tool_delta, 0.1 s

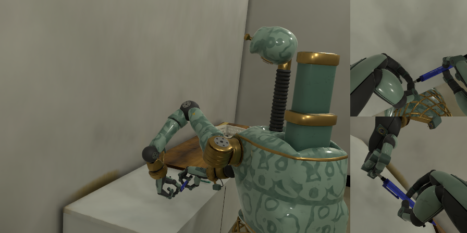R 73 520 1298, -47 84 25, -79 -53 31, 1, tips 15 28 91, 16 46 91, 5 38 53. L 55 524 1230, 88 44 17, 47 -86 -19, 0, tips 15 -32 91, 16 -44 92, 5 -37 56. Camera 588, 2 19 98, 100 -8 0

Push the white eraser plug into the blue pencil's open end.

R500500500500500500499t501506498i501494497m500500500 L502500501t500496498i500503499m500500500
